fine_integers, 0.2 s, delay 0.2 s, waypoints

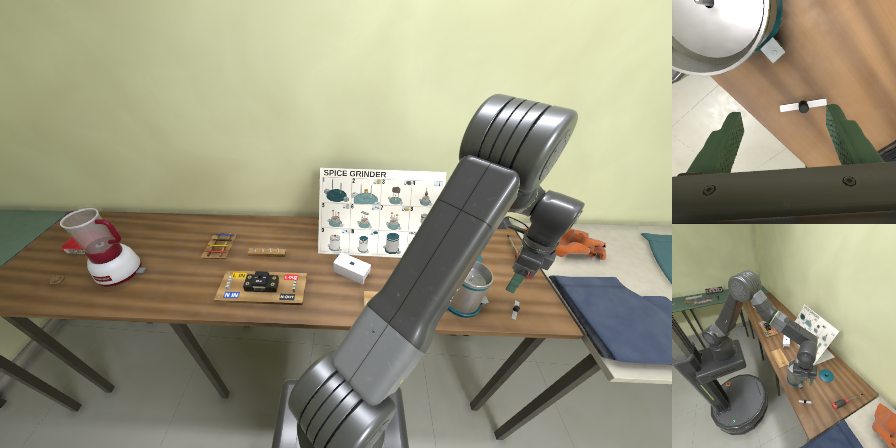R 420 -462 137, 0 0 -100, 80 -60 0, 70. Base. Camera -84 0 738, 76 3 -64, 4 -100 0
41967,-46159,13659,-28065,-14024,-42,6985,0,0,0

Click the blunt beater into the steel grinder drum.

41273,-51213,6215,-27557,-15078,42,2804,-5,-27,-1
